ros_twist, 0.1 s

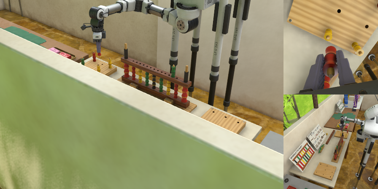R 599 -369 195, 1 -1 -100, -76 -65 0, 20. Base. Camera 1873 991 1139, -64 -52 -57, -63 78 0

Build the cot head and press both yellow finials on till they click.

twist: {linear: {x: -0.003, y: 0.229, z: 0.086}, angular: {x: 0.00, y: 0.00, z: 0.00}}
gripper: {position: 0.000}
cmd_vel: {linear: {x: 0.000, y: 0.000}, angular: {z: 0.00}}
